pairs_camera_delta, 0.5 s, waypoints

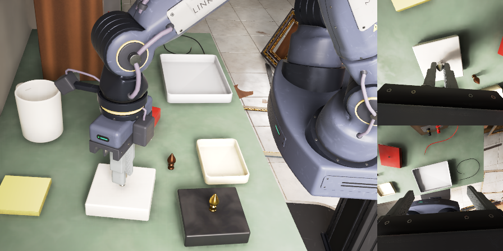R -18 -394 901, -9 81 58, 0 -58 81, 110. L -106 74 682, -9 81 58, 35 -52 78, 15. Camera 1320, 9 -81 -58

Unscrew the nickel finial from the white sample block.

R: position x=+0 y=+0 z=+0 rotation rx=+0.0 ry=+0.0 rz=+0.0 | L: position x=+0 y=-1 z=+0 rotation rx=+3.1 ry=-30.7 rz=-22.1 grip=+15
